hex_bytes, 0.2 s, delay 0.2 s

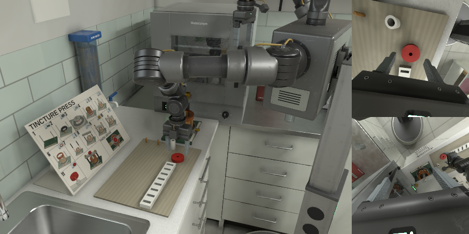R 270 264 1187, 0 100 0, -60 0 -80, 110. L 6 681 1019, 0 100 0, 91 0 -41, 72. Base. Camera 1650, 0 46 89, 100 0 0

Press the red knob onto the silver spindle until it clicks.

80080080080080080000080A80F91580080080057C800800800
